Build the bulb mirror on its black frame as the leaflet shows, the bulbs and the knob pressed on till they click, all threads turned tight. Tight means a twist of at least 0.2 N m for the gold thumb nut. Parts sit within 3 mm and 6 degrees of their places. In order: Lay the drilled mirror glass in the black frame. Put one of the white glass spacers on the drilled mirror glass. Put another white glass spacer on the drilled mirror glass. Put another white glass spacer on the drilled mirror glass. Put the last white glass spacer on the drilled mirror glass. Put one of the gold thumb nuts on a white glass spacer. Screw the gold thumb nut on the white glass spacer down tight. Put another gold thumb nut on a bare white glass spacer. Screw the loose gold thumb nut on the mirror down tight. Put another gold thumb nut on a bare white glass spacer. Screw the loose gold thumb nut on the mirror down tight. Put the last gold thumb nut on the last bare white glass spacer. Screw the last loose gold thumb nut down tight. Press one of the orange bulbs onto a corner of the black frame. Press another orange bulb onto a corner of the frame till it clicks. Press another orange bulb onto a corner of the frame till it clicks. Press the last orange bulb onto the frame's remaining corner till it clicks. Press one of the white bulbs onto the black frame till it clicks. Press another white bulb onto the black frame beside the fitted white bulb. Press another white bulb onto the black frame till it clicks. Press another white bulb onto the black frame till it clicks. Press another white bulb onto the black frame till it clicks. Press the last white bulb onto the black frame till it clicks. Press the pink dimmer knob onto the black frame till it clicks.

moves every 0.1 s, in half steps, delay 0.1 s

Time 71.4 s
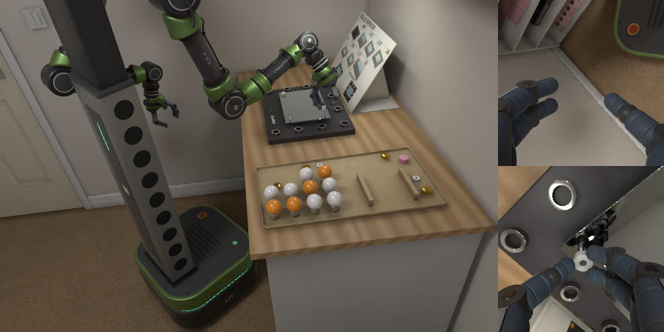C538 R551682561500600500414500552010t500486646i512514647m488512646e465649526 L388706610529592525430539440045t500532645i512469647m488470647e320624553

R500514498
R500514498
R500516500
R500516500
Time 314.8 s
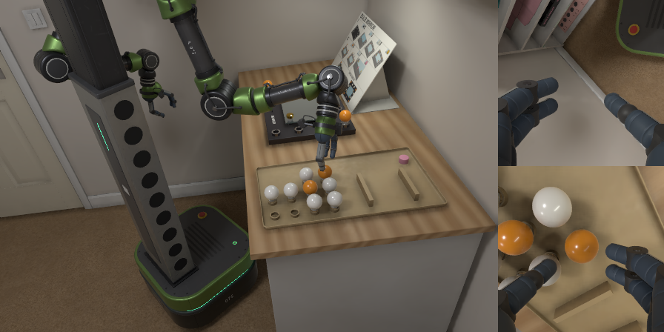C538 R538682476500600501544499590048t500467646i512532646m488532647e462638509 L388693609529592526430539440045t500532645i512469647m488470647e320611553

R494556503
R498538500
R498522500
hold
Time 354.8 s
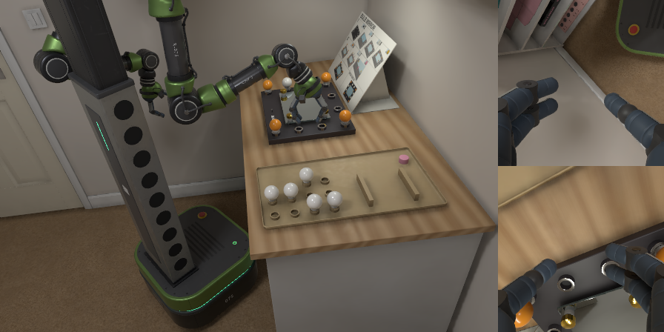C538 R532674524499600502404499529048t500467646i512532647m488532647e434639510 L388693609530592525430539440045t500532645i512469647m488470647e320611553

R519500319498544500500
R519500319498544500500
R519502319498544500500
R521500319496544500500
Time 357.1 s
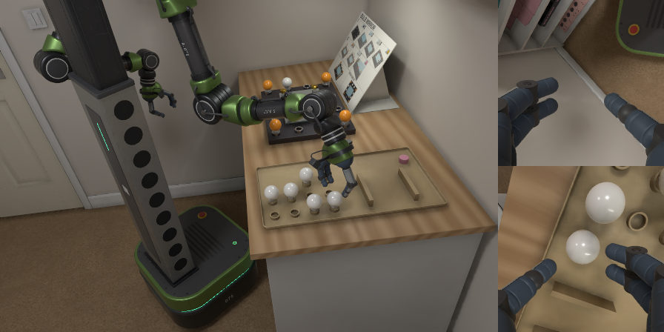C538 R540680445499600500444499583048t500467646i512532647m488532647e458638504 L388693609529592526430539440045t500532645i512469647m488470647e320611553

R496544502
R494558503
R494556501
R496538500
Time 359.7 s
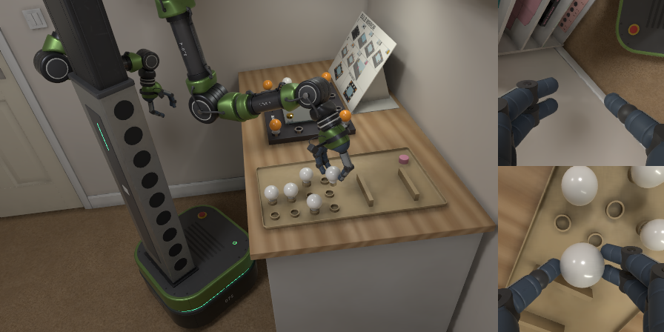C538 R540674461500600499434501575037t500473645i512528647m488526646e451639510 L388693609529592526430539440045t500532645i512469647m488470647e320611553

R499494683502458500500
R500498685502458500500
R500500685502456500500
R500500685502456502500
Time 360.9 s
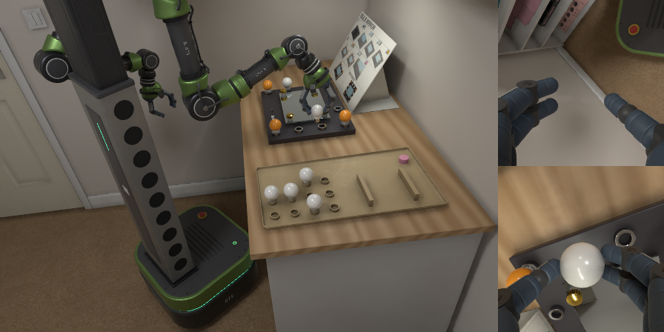C538 R541673547500600499401500516037t500473645i512528647m488526646e449639515 L388693609529592526430539440045t500532645i512469647m488470647e320611553

R500500689502456500500
R500500689502456500500
R502500689502456500500
R502500687502456500500
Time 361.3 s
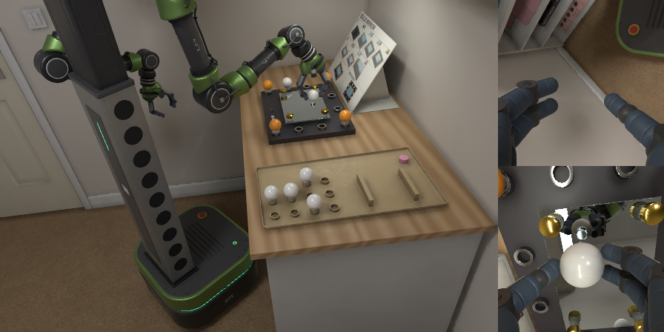C538 R541673573500600499400500495037t500473645i512528647m488526646e456638522 L388693610529592526430539440045t500532645i512469647m488470647e320611553

R502498687502456500500
R500498687502458502500
R500498685502458502500
R501500675502460500500
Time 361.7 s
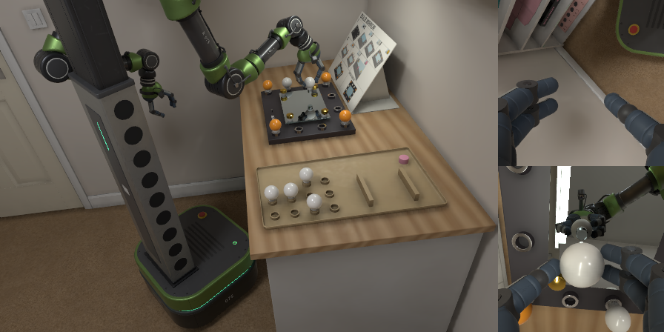C538 R541673605500600498405500470037t500473645i512528647m488526646e468632540 L388693610529592525430539440045t500532645i512469647m488470647e320611553

R499510645504466500500
R499518607504474500500
R499518564
hold
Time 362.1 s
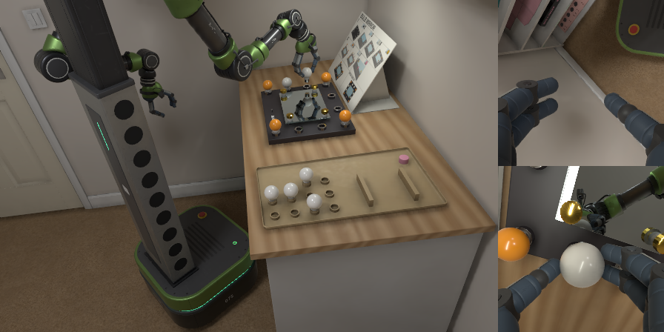C538 R541675626500600499411499454037t500473645i512528647m488526646e473627550 L388693610529592525430539440045t500532645i512469647m488470647e320611553

hold
hold
hold
hold
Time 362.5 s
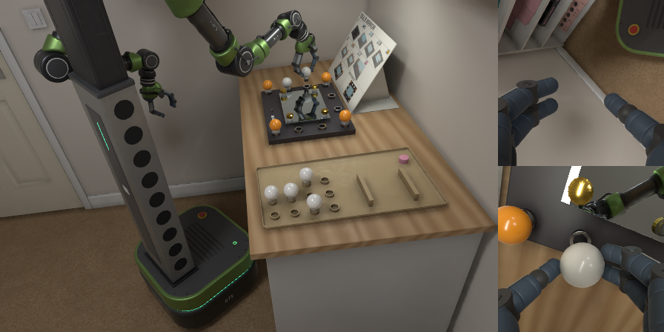C538 R541676630500600500412500452037t500473645i512528647m488526646e474625553 L388693610529592525430539440045t500532645i512469647m488470647e320611553

R502518500
R504536498
R504542498
R502534498
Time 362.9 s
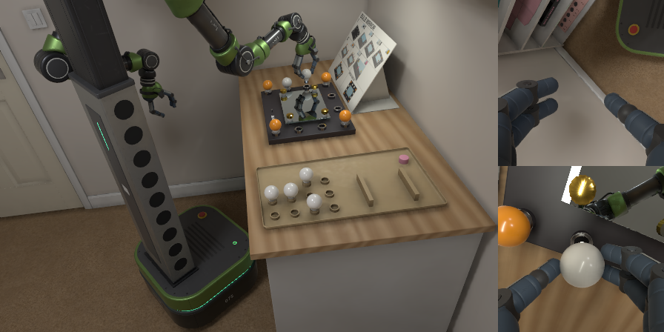C538 R542679630500600500412500452037t500473645i512528647m488526646e474625553 L388693610529592525430539440045t500532645i512469647m488470647e320611553

R500520498
R500510498
hold
hold
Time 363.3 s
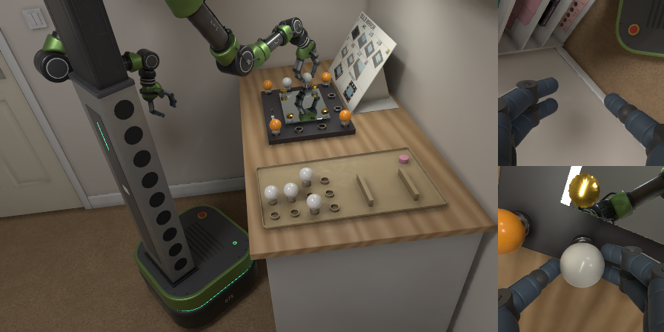C538 R542683630500600500413500452037t500473645i512528647m488526646e474625553 L388693610530592525430539440045t500532645i512469647m488470647e320611553

hold
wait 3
R498498496
hold
hold
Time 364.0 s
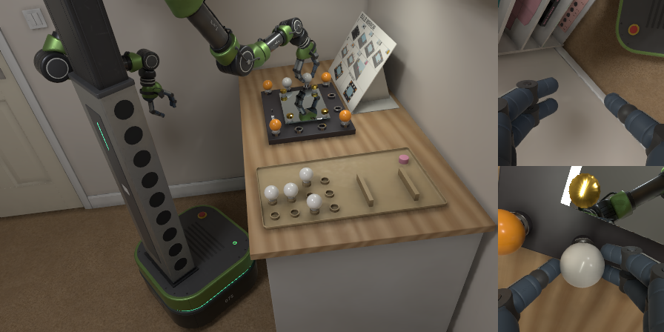C538 R542683630500600500412500452037t500473645i512528647m488526646e474625552 L388693610529592525430539440045t500532645i512469647m488470647e320611553

hold
R500498498
Rt500508498i500493498m500495499
R500504498t500516495i500487497m500488497
R500508498t500525490i500479493m500481494
R500512498t500527489i500477493m500479493
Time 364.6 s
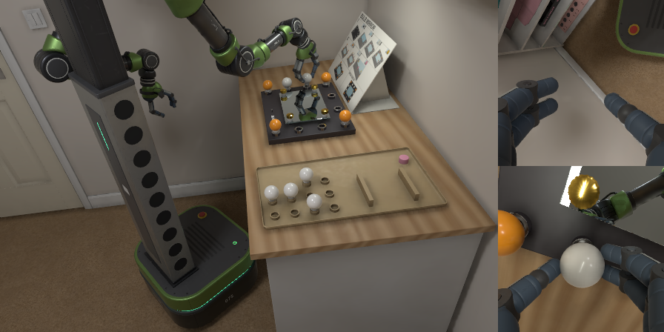C538 R542683630500600500412500452037t500473645i512527646m488526646e474625552 L388693610529592525430539440045t500532645i512469647m488470647e320611553

R498514498i500477492m500478493
R498514498
R498514498
R500516498
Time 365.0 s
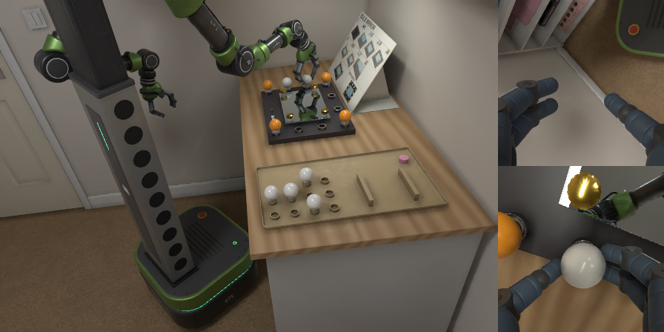C538 R542685630500600500412500452035t500475644i512527646m488526646e474625553 L388693610529592525430539440045t500532645i512469647m488470647e320611553

R500522496
R500526496
R500530496
R500534496
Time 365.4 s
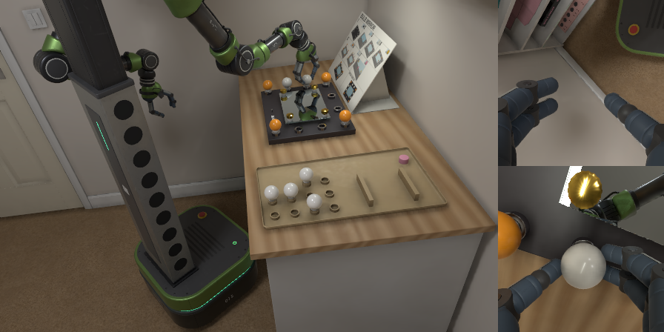C538 R542686630500600500412500452035t500475644i512527646m488526646e475624553 L387693609530592526430539440045t500532645i512469647m488470647e320611553

Ri500478494
R502502500
hold
hold
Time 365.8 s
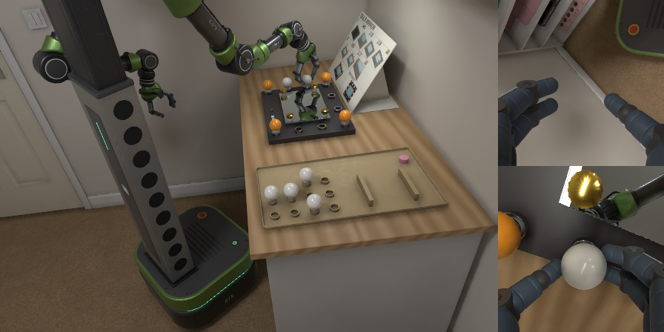C538 R542686630500600500412500452035t500475644i512528645m488526646e475624553 L387693609530592526430539440045t500532645i512469647m488470647e320611553

hold
hold
R502504500
R500500500500500500500
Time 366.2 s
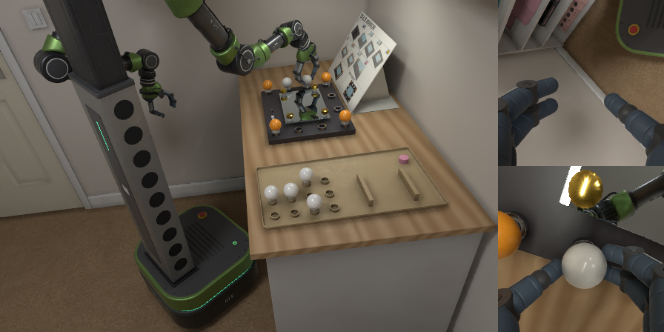C538 R542686630500600500412500452035t500476644i512528646m488527646e475624553 L388693610530592525430539440045t500532645i512469647m488470647e320611553

hold
hold
hold
Rt500519493i500482495m500483495
Rt500507498i500494499m500494499
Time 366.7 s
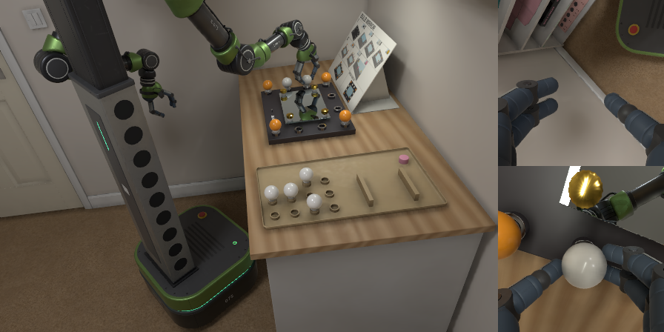C538 R542686630499600500412499452037t500475644i512530646m488528647e475624553 L388693610530592525430539440045t500532645i512469647m488470647e320611553

Rt500499500i500501500m500501500
Rt500498500i500502500m500502500
Rt500497500i500503500m500503500
Rt500496500i500503500m500503500
Rt500493501i500505500m500505500
Rt500493501
Ri500501500m500503500
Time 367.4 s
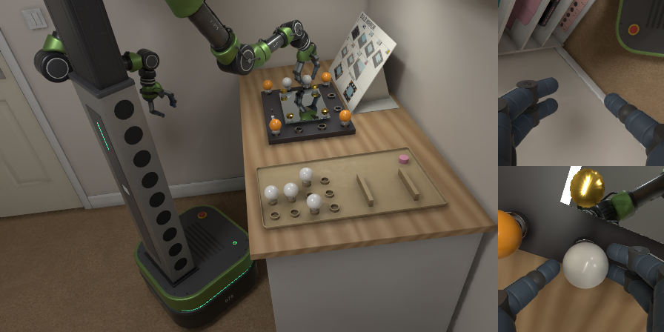C538 R542686630500600500412499452047t500469644i512534646m488533647e475624553 L388693610529592525430539440045t500532645i512469647m488470647e320611553

Rm500501500
R500494498
R500472498
R500448496502500500500t500501500i500497500m500498500
R499434488502502500500t500506499i500496500m500495499
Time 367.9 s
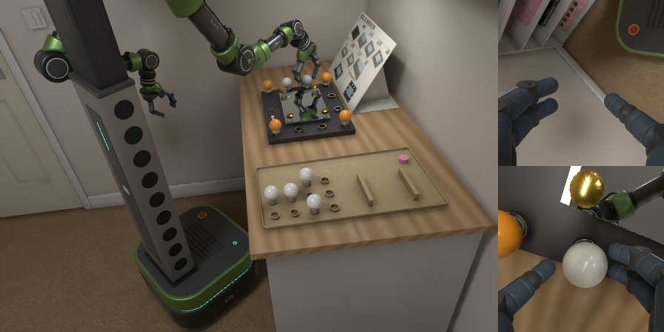C538 R542684630500600500412499452052t500466645i512535646m488534647e475625553 L388693610529592525430539440045t500532645i512469647m488470647e320611553

R497434472502506500500t500501500i500498500m500498500
R495452436500514500500t500507499i500495499m500494499
R491470398500524500500t500498501i500500501m500501501
R487488361498534500500
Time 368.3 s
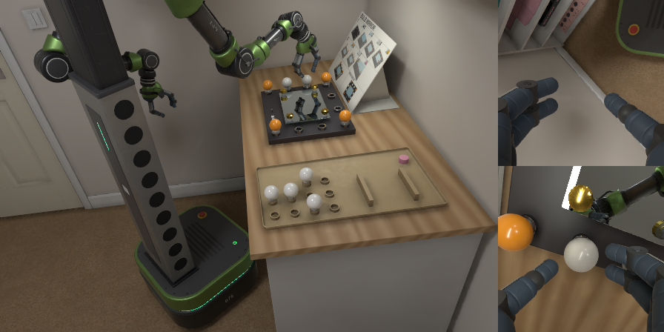C538 R542675625500600501410500455043t500470644i512531646m488530646e472628548 L388693610529592525430539440045t500532645i512469647m488470647e320611553

R485496337500540500500i500502501
R483500325500542500500
R481500319498544500500
R481500319498544500500
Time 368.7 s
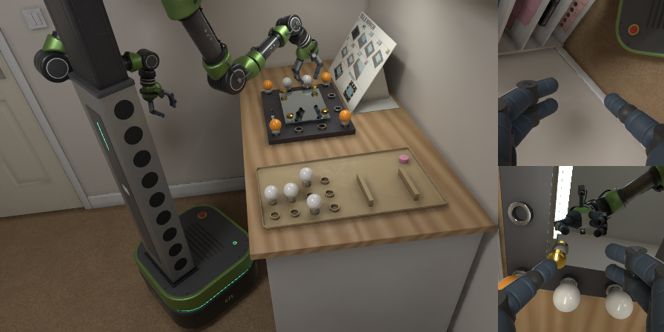C538 R540674604500600501404501472048t500467645i512532647m488532647e466634536 L388693610529592525430539440045t500532645i512469647m488470647e320611553

R481500319498544500500
R483502319498544500500
R483502319498544500500
R482500317498544500500
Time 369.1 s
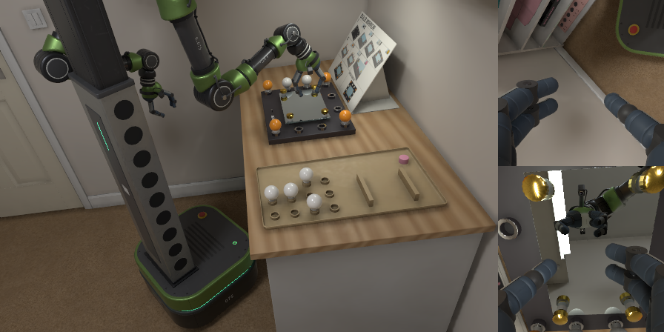C538 R538674576500600501400500495048t500467645i512532647m488532647e455638521 L388693610530592525430539440045t500532645i512469647m488470647e320611553

R483500319498544500500
R483500319498544500500
R483502319498544500500
R483502319498544500500
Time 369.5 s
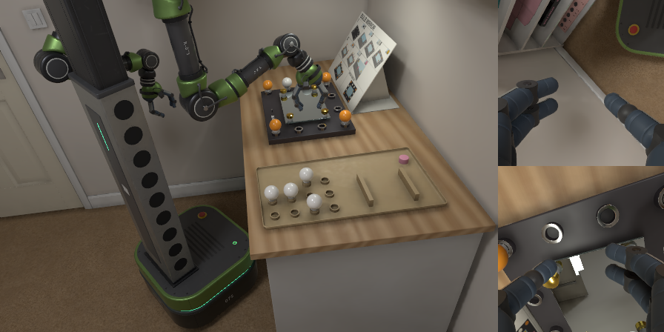C538 R535674544500600501402500522048t500467645i512532647m488532647e441639511 L388693609530592525430539440045t500532645i512469647m488470647e320611553

R483502319498544500500
R483502319498544500500
R483502319498544500500
R483502319498544500500
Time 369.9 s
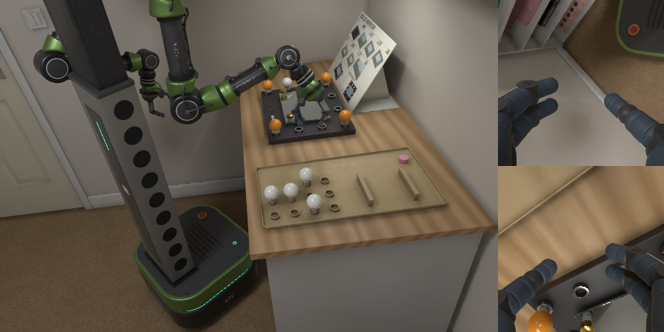C538 R533674519500600501409500542048t500467645i512532647m488532647e434639511 L388693609530592525430539440045t500532645i512469647m488470647e320611553

R483502319498544500500
R483502319498544500500
R482502317498546500500
R482502317498544500500
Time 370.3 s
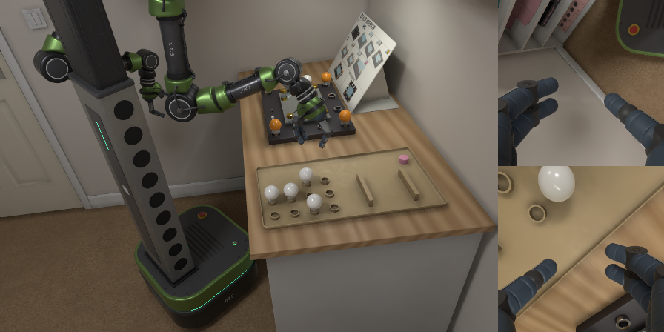C538 R530675491500600502422499562048t500467645i512532647m488532647e433639514 L388693609530592525430539440045t500532645i512469647m488470647e320611553

R484502317498544500500
R485508323498542500500
R486514335496540500500
R488528369496532502500
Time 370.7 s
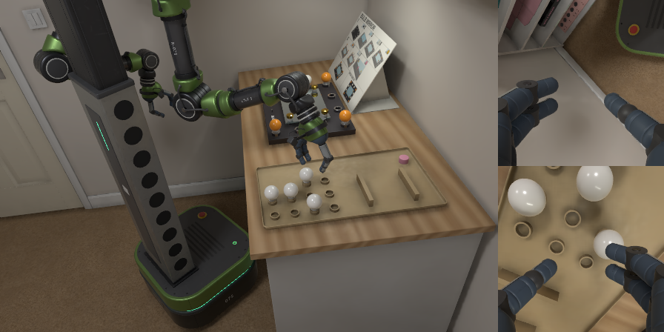C538 R527675460501600502440499580048t500467645i512532647m488532647e444639512 L388693609530592525430539440045t500532645i512469647m488470647e320611553

R490538407498524502500
R494534446498514500500
hold
hold
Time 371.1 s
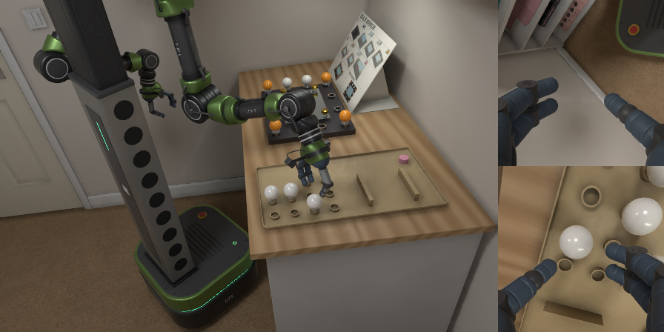C538 R526680445500600502451498587048t500467645i512532647m488532647e448639510 L388693609530592526430539440045t500532645i512469647m488470647e320611553

hold
hold
hold
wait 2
R500500502
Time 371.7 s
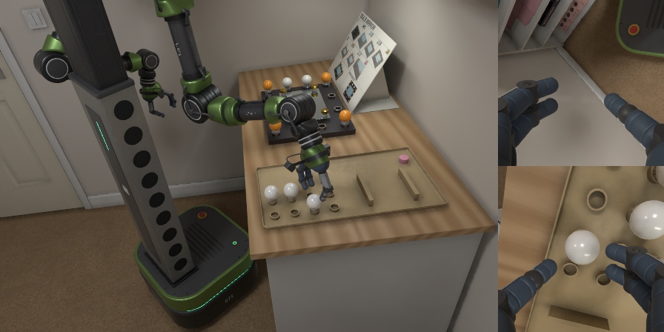C538 R526681444500600501452499588048t500467645i512532647m488532647e448639509 L388693609530592526430539440045t500532645i512469647m488470647e320611553

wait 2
R496520500
R494540501498500502500
R494554501
R496552500
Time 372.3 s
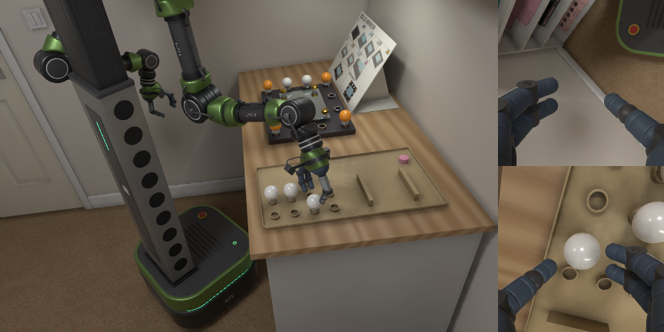C538 R526685444500600501452499588048t500467645i512532647m488532647e448639510 L388693609530592526430539440045t500532645i512469647m488470647e320611553

R498536500
hold
hold
Rt500504500i500495500m500495500
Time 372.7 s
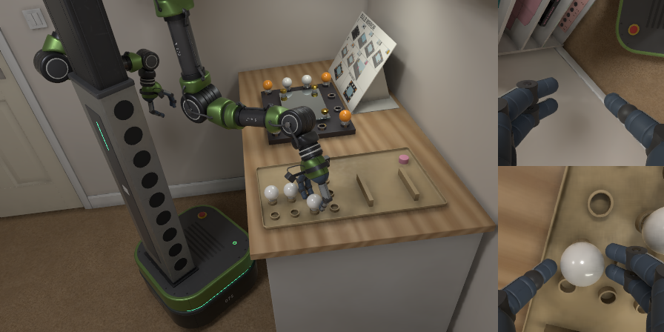C538 R525691444499600500452500588048t500467645i512532647m488532647e448639510 L388693609529592526430539440045t500532645i512469647m488470647e320611553

Rt500505500m500494500
Rt500505500i500494500
Rt500505500i500494500m500494500
Rt500501500i500498500m500499500
Rt500503499i500497499m500497499
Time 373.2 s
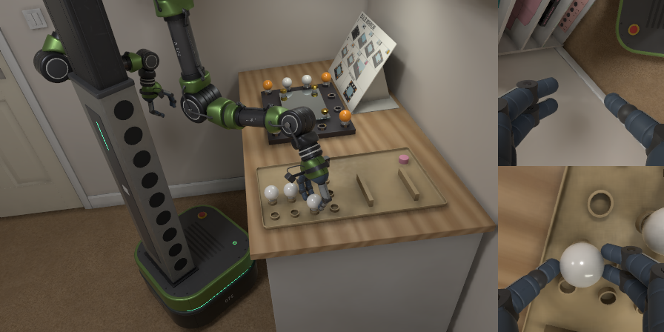C538 R525691444499600500452500588039t500471646i512527647m488526647e447639510 L388693609530592526430539440045t500532645i512469647m488470647e320611553

Rt500507498i500495498m500495498
Rt500510497i500493498m500493498
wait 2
R500468500t500507499
R500436504i500494499m500494499
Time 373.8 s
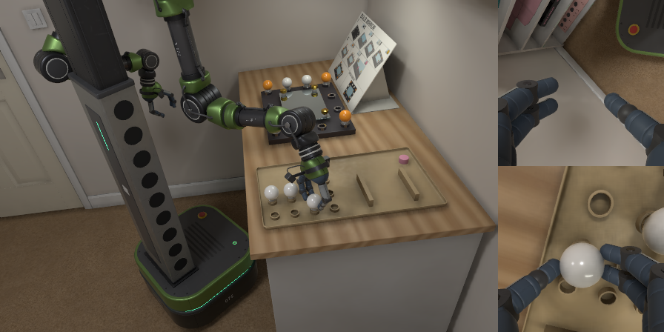C538 R525691444499600500452500588037t500473645i512527647m488526647e447639510 L388693609529592526430539440045t500532645i512469647m488470647e320611553

R504408516500496500500t500506499i500495499m500495499
R508400537500490500500
R518412576500482500500t500506499
R526432614500474500500t500505499m500496499
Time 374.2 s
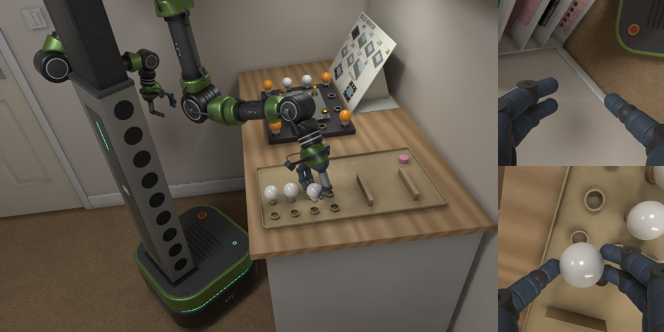C538 R526679446500600500450500587037t500472645i512527647m488526647e448639510 L388693609529592526430539440045t500532645i512469647m488470647e320611553

R534458645500466500500i500496499
R538478665502462500500
R541490675502458500500
R541496679502458500500
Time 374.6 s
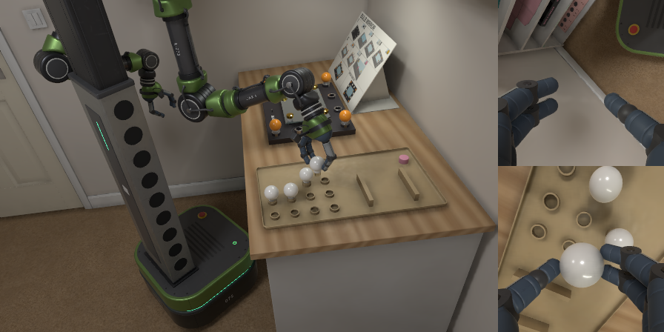C538 R532671469500600499435500576038t500472645i512527647m488526647e443639513 L388693609529592526430539440045t500532645i512469647m488470647e320611553

R541498679502458500500
R541502681502458500500
R541502681502458500500
R543502680502456500500
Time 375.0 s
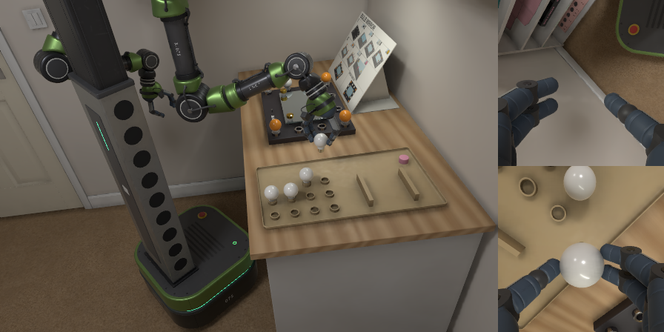C538 R538670493500600499421500562038t500472645i512527647m488526647e442639513 L388693609529592526430539440045t500532645i512469647m488470647e320611553

R543500680502456500500
R543500680502456500500
R542500683502458500500
R542500683504458500500
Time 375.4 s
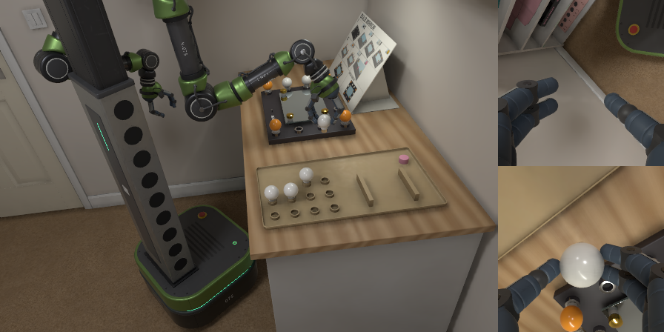C538 R545670524500600499408500539038t500472645i512527647m488526647e450639514 L388693609529592526430539440045t500532645i512469647m488470647e320611553

R544500682504458500500
R544500682504456500500
R544500682502456500500
R543500680502456500500
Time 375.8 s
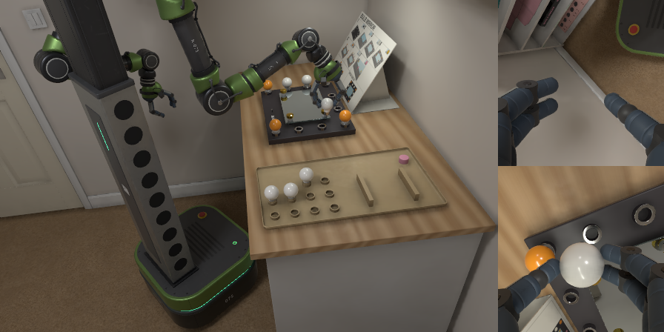C538 R551671549500600499402500520038t500472645i512527647m488526647e458638519 L388693609529592526430539440045t500532645i512469647m488470647e320611553

R541500681502458500500
R541500681502458500500
R541502677502458500500
R540508665502460500500
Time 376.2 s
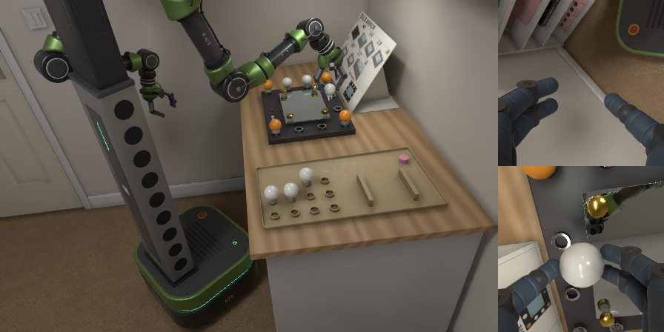C538 R559671581500600499400499494038t500472645i512527647m488526647e474632534 L388693610529592526430539440045t500532645i512469647m488470647e320611553

R530522634502468500500
R520534594502478500500
R512530553
R505518526
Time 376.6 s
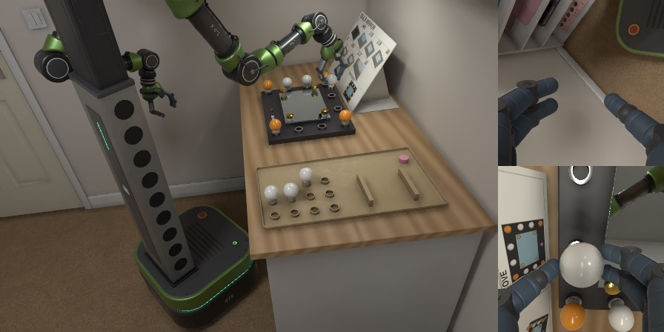C538 R563674600499600499402499478038t500472645i512527647m488526647e480627542 L388693610529592525430539440045t500532645i512469647m488470647e320611553

hold
hold
hold
hold
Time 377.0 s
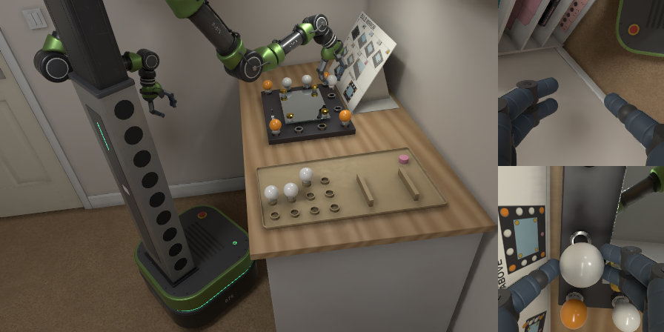C538 R564676603499600500403499476038t500472645i512527647m488526647e481626544 L388693610529592525430539440045t500532645i512469647m488470647e320611553

R502520498502498498500
R502536496
R500544496
R500536498502500500500
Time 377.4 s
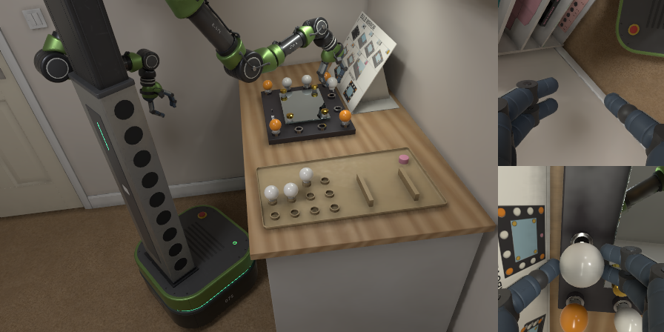C538 R565679603500600500403500476038t500472645i512527647m488526647e481626543 L388693610529592525430539440045t500532645i512469647m488470647e320611553

R500522498
hold
hold
hold
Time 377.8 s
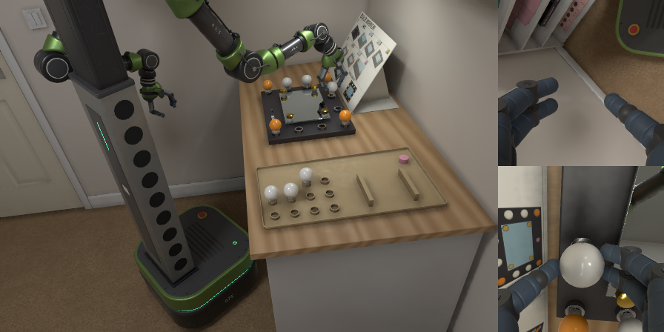C538 R565683603500600501403500476038t500472645i512527647m488526647e481626543 L388693610529592525430539440045t500532645i512469647m488470647e320611553

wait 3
R498498498
hold
hold
Rt500508498i500494499m500494499
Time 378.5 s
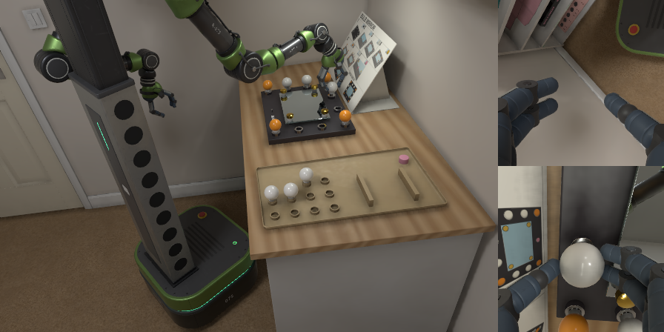C538 R565683603500600501403500476038t500472645i512527647m488526647e481626543 L388693610529592525430539440045t500532645i512469647m488470647e320611553

R498502498t500516495i500487497m500487497
R498508498t500525490i500480494m500480494
R498512498t500527489i500477493m500478493
R500514498
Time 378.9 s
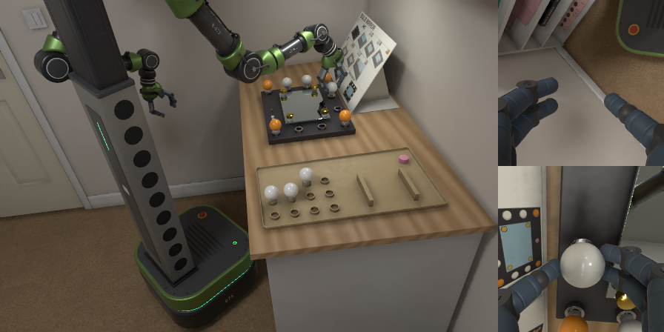C538 R564684603500600501403500476035t500474644i512527647m488526647e481626543 L388693610529592525430539440045t500532645i512469647m488470647e320611553

R500514498i500477492m500478492
R500514498
R498518498
R498522498
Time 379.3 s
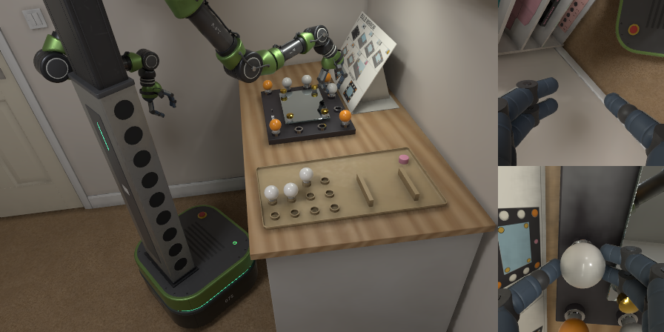C538 R565685603500600501403500476035t500474644i512527646m488525646e481626543 L388693610530592525430539440045t500532645i512469647m488470647e320611553

R498526496
R498530496
R498534496
R498534496
